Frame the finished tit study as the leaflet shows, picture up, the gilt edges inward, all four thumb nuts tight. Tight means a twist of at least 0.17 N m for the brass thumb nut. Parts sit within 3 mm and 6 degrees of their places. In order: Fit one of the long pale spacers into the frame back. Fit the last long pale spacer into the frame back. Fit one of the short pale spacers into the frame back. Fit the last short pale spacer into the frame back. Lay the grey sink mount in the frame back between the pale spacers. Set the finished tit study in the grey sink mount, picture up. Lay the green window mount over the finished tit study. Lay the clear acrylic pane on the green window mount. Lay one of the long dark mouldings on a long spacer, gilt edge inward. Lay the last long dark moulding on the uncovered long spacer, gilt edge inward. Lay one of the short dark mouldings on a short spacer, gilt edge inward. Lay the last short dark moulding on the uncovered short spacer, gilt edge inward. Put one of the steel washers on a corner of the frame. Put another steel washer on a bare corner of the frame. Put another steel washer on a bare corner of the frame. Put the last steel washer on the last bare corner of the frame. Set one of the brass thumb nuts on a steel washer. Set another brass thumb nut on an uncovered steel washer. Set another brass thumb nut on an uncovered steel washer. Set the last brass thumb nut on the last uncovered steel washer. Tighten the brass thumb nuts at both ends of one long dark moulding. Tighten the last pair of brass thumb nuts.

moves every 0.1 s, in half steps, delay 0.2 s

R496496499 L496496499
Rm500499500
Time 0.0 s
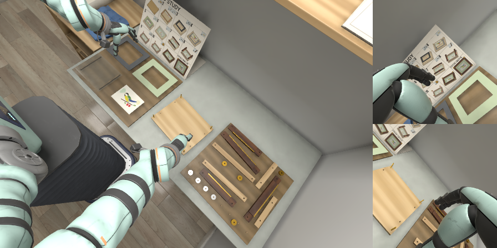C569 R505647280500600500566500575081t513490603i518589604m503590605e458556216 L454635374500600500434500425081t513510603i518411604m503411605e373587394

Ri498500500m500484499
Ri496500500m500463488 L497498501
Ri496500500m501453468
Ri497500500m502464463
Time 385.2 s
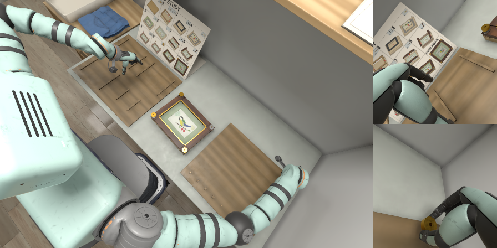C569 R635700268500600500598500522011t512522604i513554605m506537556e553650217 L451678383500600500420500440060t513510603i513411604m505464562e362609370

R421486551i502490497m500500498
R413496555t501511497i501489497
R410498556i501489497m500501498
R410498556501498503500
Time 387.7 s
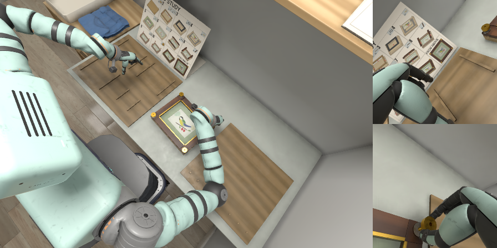C569 R551700322500600499596500528011t513522604i513554605m506538552e541669243 L451678383500600500420500439060t513510603i513411604m505464562e362609370

hold
R498500496
R498502496
R498502499
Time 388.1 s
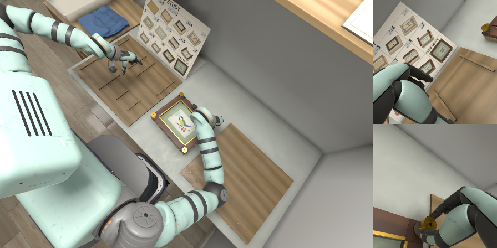C569 R551701322500600499596500528011t513522604i513554605m506538552e541670242 L451678383500600500420500440060t513510603i513411604m505464562e362609370

R501502498
R499500497
R499498497
hold
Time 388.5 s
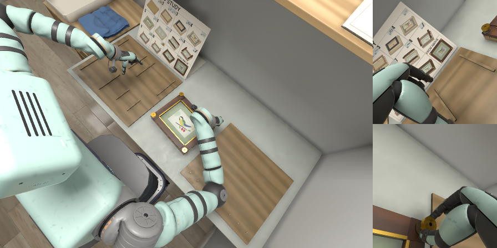C569 R551702322500600499596501528011t513522604i513554605m506538552e540670242 L451678383500600500420500440060t513510603i513411604m505464562e362609370

hold
hold
Rt502510498
R501496496
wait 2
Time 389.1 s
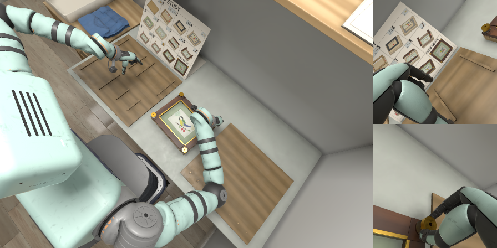C569 R551702322500600499596500528011t513522604i513554605m506538552e540670242 L451678383500600500420500440060t513510603i513411604m505464562e362609370

hold
R501500498
R501504498
R499504497
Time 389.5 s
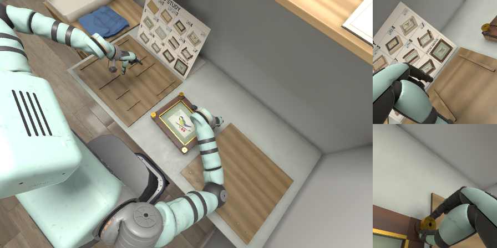C569 R551703322500600499596501528011t514522604i513554605m506538552e540670242 L451678383500600500420500440060t513510603i513411604m505464562e362609370

R499504497t501509498i501492498
R499502497t500503499i500497499
R499500497t500499500i500501500
Rt500499500i500502500
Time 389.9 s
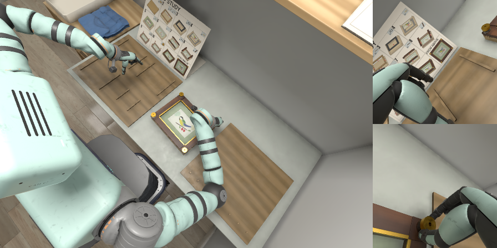C569 R551704322500600499596501528012t514521604i513554605m506538552e540670242 L451678383500600500420500439060t513510603i513411604m505464562e362609370

Rt500498500i500502500
Rt500498500i500502500
Rt499495500i500506500m500500502
Rt499496500m500499505
Rt499498500
Rm500500505
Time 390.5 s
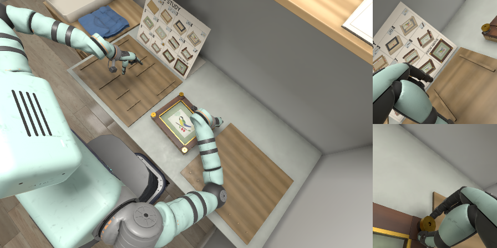C569 R551704322500600499596501528020t513516604i513560605m506538554e540670242 L451678383500600500420500440060t513510603i513411604m505464562e362609370

Rm499500505
hold
Rm500499503
Rm500500502
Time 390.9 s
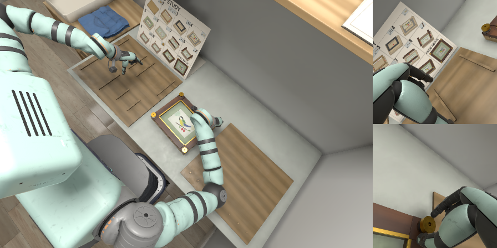C569 R551704322500600499596500528021t513516604i513562605m505537560e540670242 L451678383500600500420500440060t513510603i513411604m505464562e362609370

hold
R499494497
R499478497
R499464497
R499472497
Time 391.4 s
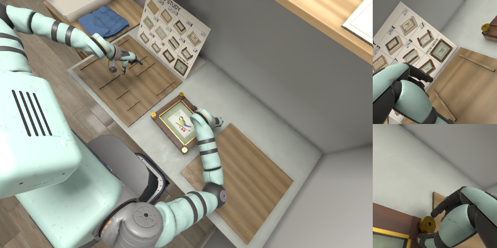C569 R551702322500600500596501528021t513516604i513562605m505537562e540670242 L451678383500600500420500440060t513510603i513411604m505464562e362609370

hold
hold
hold
Lm500500501
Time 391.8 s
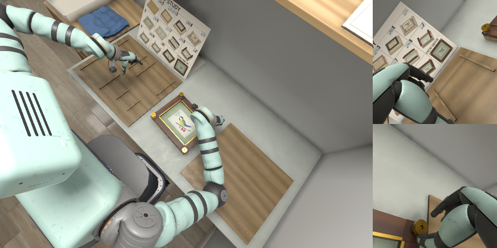C569 R551699322500600499596500528021t513516604i513562605m505537562e541670242 L451678383500600500420500440060t513510603i513411604m505464562e362609370

Li502500501m499499510
Li504500501m499488529
Li506500501m499469539
Lm501451531
Li503500500m501462514
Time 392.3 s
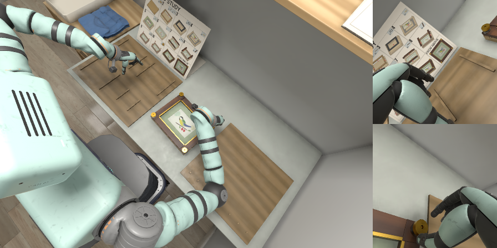C569 R551699322500600499596500528021t513516604i513562605m505537562e541670242 L451678383500600500420500440069t513510603i518411604m504446598e362609370

Lm501476502
Lm500489499
Lm500494500
Ri500502500m500500501
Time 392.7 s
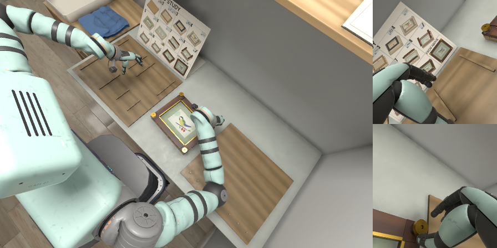C569 R551699322500600499596500528021t513516604i513562605m505537562e541670242 L451678383500600500420500440081t513510603i520413605m505412605e362609370

Rt500494501i501508501m500501508
Rt500485501i502514501m499511528
Rt500478500i505522500m499536540
Rt500479498m500548533
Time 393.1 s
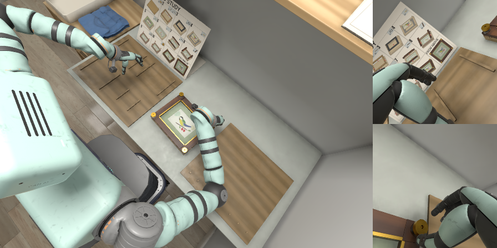C569 R551699322500600499596500528031t513510605i513570606m505537573e541670242 L451678383500600500420500440081t513510603i520413605m505411605e362609370

Ri505511499m501538515
Ri503506498m501522501
Ri502503499m501510499
hold
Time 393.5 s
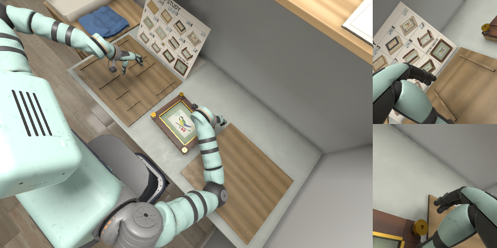C569 R551699322500600499596500528081t513490603i519587605m505585605e541670242 L451678383500600500420500440081t513510603i520413605m505411605e362609370

R499496497501498498500t500504501i501500500m500498500 Li501500500m500501500
R499496497501480498500t500511501i500494500m500491500 L528506490500490500500t500494501i500506500m500507500
R498496499500454500500t500515501i500489500m500488500 L565518478500476500500t500489501i500511500m500512500
R501498498501440503500t500513500i500490500m500488500 L588524472500466500500t500487501i500510500m500512500
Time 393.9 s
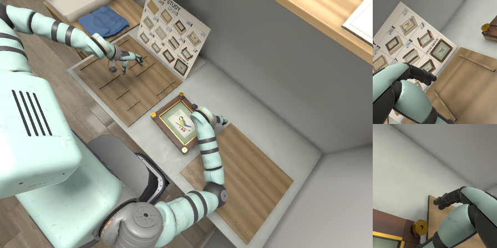C569 R551699322501600500594499534078t513494604i520585606m505585605e542669241 L453679383500600500422500437081t513509604i520415606m505413605e365610371

R504496498502436501500t500511500i500490500m500488500 L595524469502464501500t500488500i500510500m500512500
R501494496502434501500t500512500i500489500m500488500 L595526469503466499500t500489500i500511500m500512500
R498494496502434501500t500513500i500489500m500488500 L592526470503466499500t500488500i500510500m500512500
R498494499502434501500t500505500i500489500m500490500 L589524470501464498500t500488500i500510500m500512500e632528496
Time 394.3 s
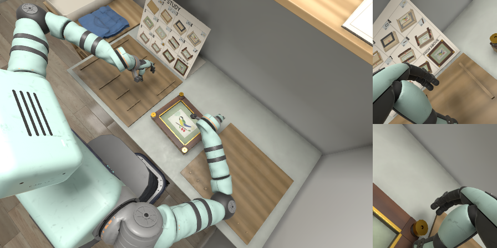C569 R551699322500600499564500577044t513512605i520569606m505568605e547664231 L475686376499600500443499418049t513492605i520432606m505430605e390619379

R498494499502434501500t500503500i500495500m500495500 L589526470501464498500t500491500i500505500m500505500e631524483
R499494497502436501500t500499500i500499500m500499500 L591526471503466499500t500497500i500505500m500505500
R499494497502436501500t500505499i500498499m500498499 L591526471502466501500i500502500m500501500
R500494500502434501500t500502500i500498500m500499500 L589526470500464500500t500492498i500507498m500506498
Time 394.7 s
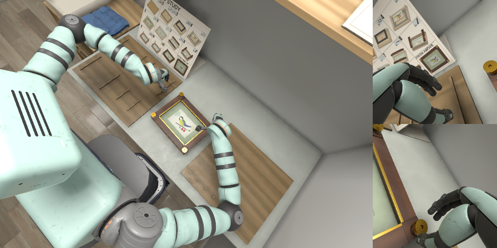C569 R551699322500600500520500598033t513516605i520562606m505561605e550659225 L495693370499600500467500406031t513483605i520439606m505439606e418625376

R497494501501434503500t500502500i500498500 L588526472501466498500t500498500i500501500m500501500
R498494499499436502500t500499500i501500500 L561516480502476497500i500499500
R497494501500436500500t500501500i500499500 L523504491
R494494501500434500500 Li500499500
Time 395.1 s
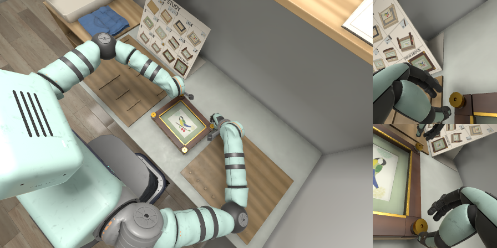C569 R551698322500600500477500597029t513518604i520560605m505560605e552655227 L511698365499600500486500401026t513480604i520441605m505441605e440630365

R494492501500434500500t500501500
R496494499500436500500 L496498499500500500500
R498494499500436500500
R498494499500456500500
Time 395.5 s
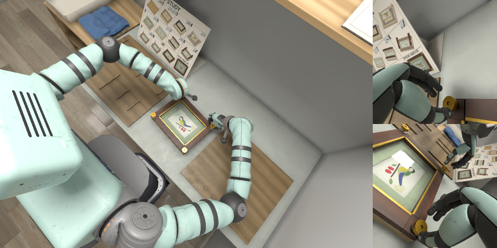C569 R551698322499600500429500570028t513519604i520559605m505560605e551654236 L511698365500600500487500401028t513481605i520440605m505440605e440630365

R497496501500482500500
hold
hold
hold
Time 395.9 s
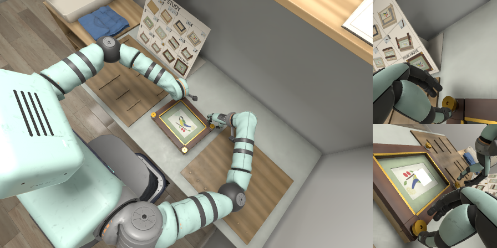C569 R551698322499600500419499559028t513519604i520559605m505560605e550653241 L511698365500600500487500401028t513481605i520440605m505440605e440630365

hold
hold
R497498501 L499496502
L499496502
hold
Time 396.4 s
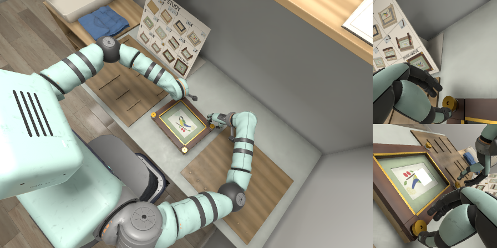C569 R551698322499600500420499559028t513519604i520559605m505560605e550653241 L511698366500600500487500401028t513481605i520440605m505440605e440630365

hold
R497492498 L498494499
R497480498e493492507 L498480499e498496496
R497462501501500498500e485476509 L497462501e491488492
R496450499e482462509 L496450499501500498500e489480488
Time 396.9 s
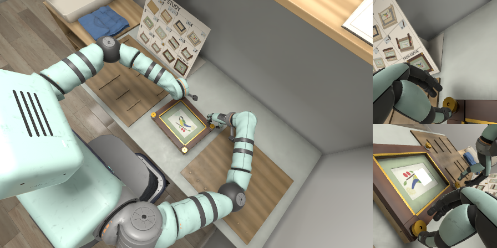C569 R551696322499600500420499559028t513519604i520559605m505560605e550653241 L512696366500600500487500401028t513481605i520440605m505440605e440630364

R495450497e482460512 L495452497e490482486
R497458498e482462512 L497460498e491490485
R497474501e483470515 L497474501e492502483
R499490502e487488513 L497490501499500502500e493518488
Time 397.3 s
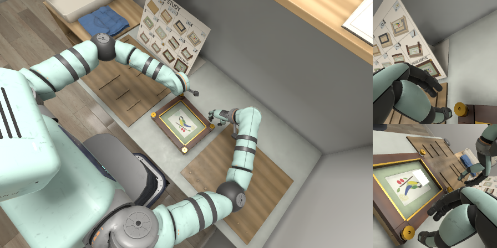C569 R550685322500600501420500559028t513519604i520559605m505560605e546644242 L511685365500600501487501401028t513481605i520440605m505440605e437625362

L497500501
R498500499
R498496499500500500500 L500494500501500498500
L498494499
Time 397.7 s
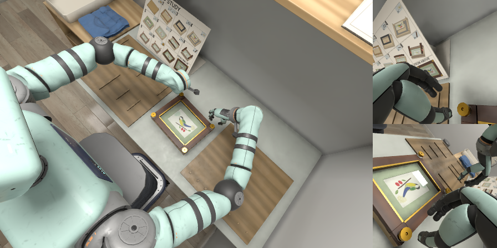C569 R551686322500600500420499559028t513519604i520559605m505560605e545643243 L511685366499600500487500401028t513481605i520440605m505440605e436628360

R497498498 L497500498
R497518498 L494520498
R497542498 L494542498
R496552499498500499500 L496552499
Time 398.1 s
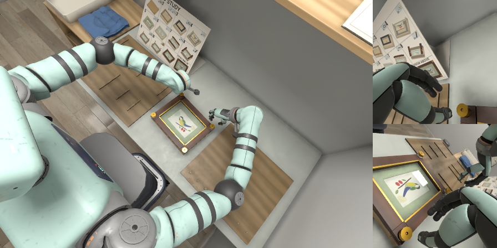C569 R551689322499600500420499559028t513519604i520559605m505560605e544644243 L511689366500600500487500401028t513481605i520440605m505440605e436629360

R496550499 L496550499499500497500
R497530498 L496528499
hold
L497496498
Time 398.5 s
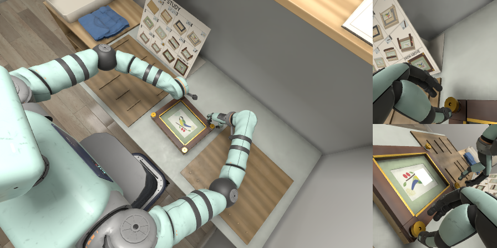C569 R550698322499600499420500559028t513519604i520559605m505560605e542648244 L511698366500600500487500401028t513481605i520440605m505440605e436635358

hold
hold
hold
R497506501m500499500 L497506501t500499500
R497516501 L497516501
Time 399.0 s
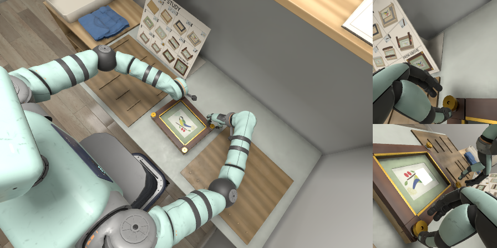C569 R550698322500600499420500559028t513519604i520559605m505560605e542648244 L511698365501600500487500401028t513481605i520440605m505440605e436635358

R498518499 L497518501502500501500
R498514499 L497516501
R498510499 L498514499
R498508499 L497510498
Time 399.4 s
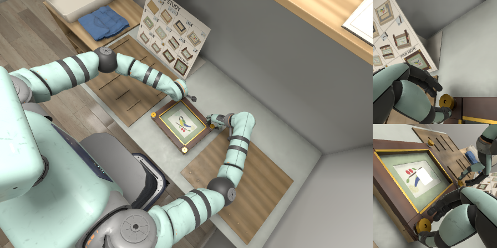C569 R550702322500600500420500559028t513519604i520559605m505559605e540650245 L511702366500600501487500401027t513480605i520440605m505440605e437637357

hold
hold
Rt500502500i500497500m500497500 Lt500496500i500503500m500503500
R497498498t500505500i500495500m500495500 Lt500494500i500505500m500505500
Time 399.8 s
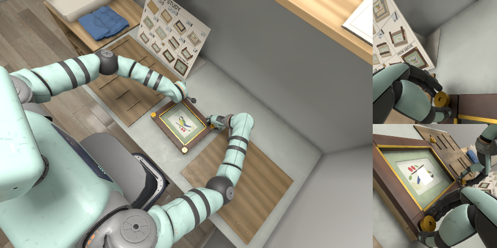C569 R551704322500600499420500559027t513519604i520559605m505559605e540650246 L511704366500600501487501401027t513480605i520440605m505441605e437638356

Ri500495500 L498498499i500505500m500505500
Rt500504500i500494500m500495500 Lt500500499i500505500m500505500
Rt500504500i500499500m500501500 Lt500497499i500501500m500501500
Rt500505499i500497499m500497499 Lt501491498i500503499m500503499
Rt501511497i499495498m500494498 Lt501484496i499505498m500505497
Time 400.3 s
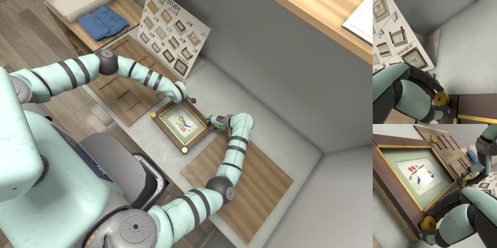C569 R551704322500600499420500559019t513523605i520555606m505556606e540650246 L511704366500600501487501401019t513478605i520445606m505446606e437638356

Rt501515494i499492497m500491496 Lt502481495i499507498m500507497
Rt501515495 Li499507498
Rt501515495i499491497m499491496
Rm499491497
Ri498492498
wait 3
R500496500501538498500 L496496502500540500500
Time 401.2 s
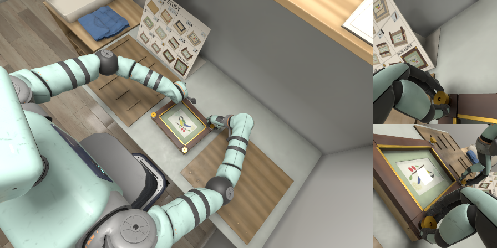C569 R550704322500600500420500559017t513525604i520553605m505554605e540650246 L511704366500600501487501401017t513476605i520446605m505446605e437638356

R500496500501578498500 L495498504500582500500
R498496499501590498500 L493498503500596500500e439476549
R498498499500590500500 L494496501498598499500
R498498499502592501500 L497498501498598499500t499484494i498509497
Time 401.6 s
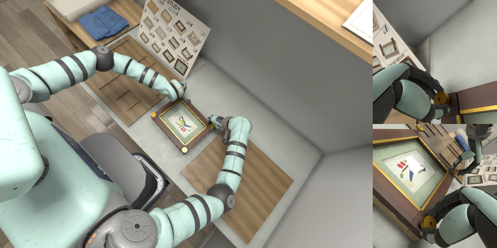C569 R550704322501600499454501589017t514525604i520554605m505554605e541654234 L510704366500600501443500418017t514475605i520445605m505447605e428635363

R498496499503590499500e490522467 L497498501498596499500
R498496499503578499500 L497496498498586499500
R500496500501566498500 L497496498498572499500e510454507
R500496500500562500500 L497496498500566500500
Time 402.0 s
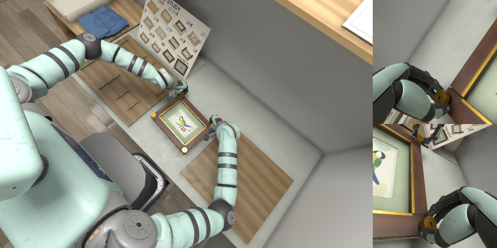C569 R550704322500600500517500599017t514525604i520553605m505554605e540658226 L510704366500600500404500473016t514474604i520444605m505446605e421629369

R499496497500562500500 L498496499500564500500t500487496i499511497m500508497e503516495
R499496497500562500500t499516495 L498496499500566500500e491566489
R498496499501564498500 L496496499498572499500
R498496499499574497500 L494496498498582499500
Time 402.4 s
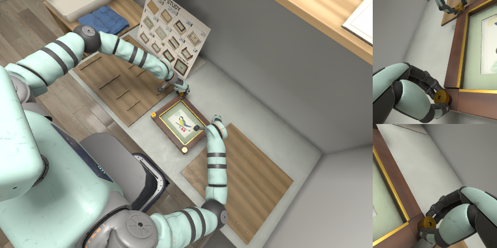C569 R551704322499600500559501580017t514524604i520553605m505554605e534664229 L511704366499600501403499522016t513474604i520444605m505446605e422631368

R499496497498584499500 L495496497500582500500
R499496497500590500500 L496498495500552500500
R499496497498592499500 L496496495500518500500
R499496497499590497500 L495496497
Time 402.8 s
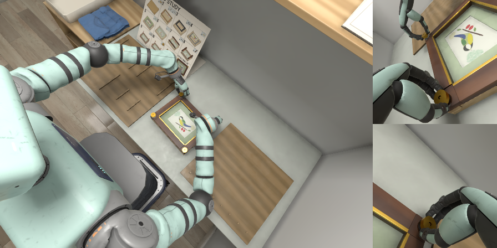C569 R551704322499600500592501540017t514524604i520553605m505553605e521672241 L511704366500600500425500567016t513474604i520444605m505446605e429639361

R498496496499580497500
R496496495498548499500
Re495490518
R498496496499502497500
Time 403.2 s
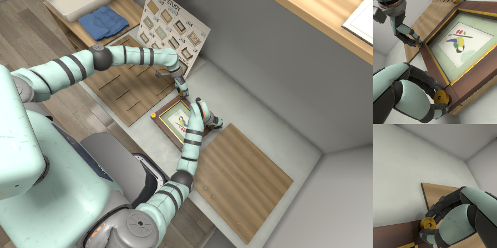C569 R551704322499600500597501477017t513523604i520552605m505553605e508673256 L510704366500600499428501569016t512474604i520444605m505446605e430639361

hold
hold
R497496498500496500500t499512497i499495499m500495498 L496496495500498500500t502491497i499508498m500505498
R497498498500492500500t500503499i500499499m500499499 L497496493502494501500t500497499i500502499m500502499
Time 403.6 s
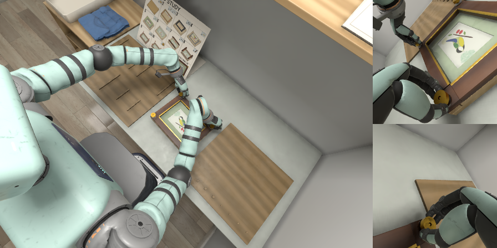C569 R550704322500600500597500475017t513524604i520552605m505553605e508673256 L510704366500600500428500569016t512474604i520444605m505446605e430639361

R497498498500488500500t500499500i500501500m500501500 L497496493502488501500t500501500i500499500m500499500
R497498498502478501500t500498500i500501500m500501500 L496496495502480501500i500498500m500498500
R498496499502446501500t500498500i500501500m500501500 L498496496502452501500t501501500i500497500m500498500
R498496499500418500500t500497500i500502500m500502500e574494424 L499496497500426500500t501502500i500497500m500498500e461466534
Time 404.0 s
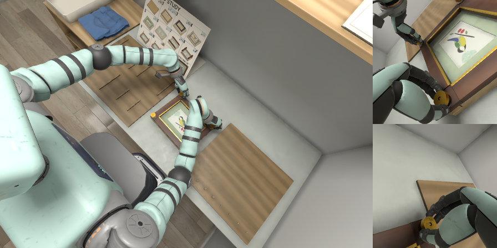C569 R550704322500600500598500482019t513523604i520554605m505555605e510673253 L510704366500600500424500564019t511476604i520443605m505445605e427638363

R498498496500414500500t500497500i500503500m500503500 L498496496500422500500t501502500i500497500m500497500
R498498496501418503500 L498496496498426499500i500499500
R499498497501420503500t500499500 L497496493499430497500t500502500e501460510
R499498497501420503500i500501500 L497498493498430499500i500501500e494502501
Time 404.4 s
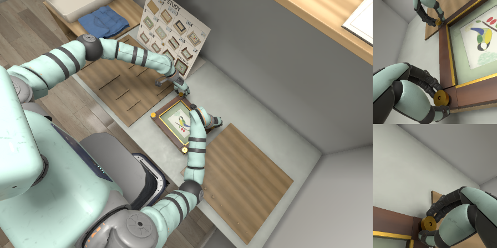C569 R550704322501600499590500543026t513519604i520557605m505558605e524671238 L510704366499600500401499512025t512478604i520440605m505441605e422628369

R498496499501416503500i500501500 L498496496498426499500t501502500
R498494499502408501500i500501500 L498496499501418498500
R498496499502404501500m501501500 L500496500503412499500
R499496497501402503500 L501496498503410499500
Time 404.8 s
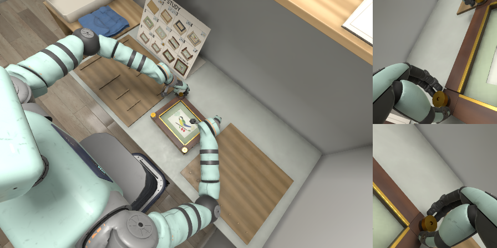C569 R550704322501600499554501584027t513519604i520558605m505558605e536662228 L510704366499600499406499465026t512480604i520441605m505441605e421631368

R501494498501400503500 L499498497500410500500
R501494498502400504500 L498498499500410500500e555520460
R500494500501402503500 L497498498502418501500
R499494502501402503500 L496498495502448501500
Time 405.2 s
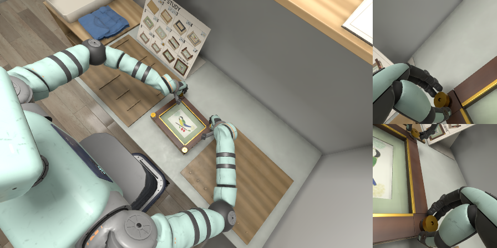C569 R550705322501600499474501597028t513519604i520559605m506559605e543653229 L510704366501600499456499410027t513480604i520441605m505441605e430637362

R497494501502400501500 L495498497
R494492501502400501500
R494494501500406500500t500503500i500497500m500497500 L496498499499498502500t500498500i500503500m500503500
R494494501500436500500t500505500i500494500m500495500 L496498499500492500500t500496500i500505500m500505500
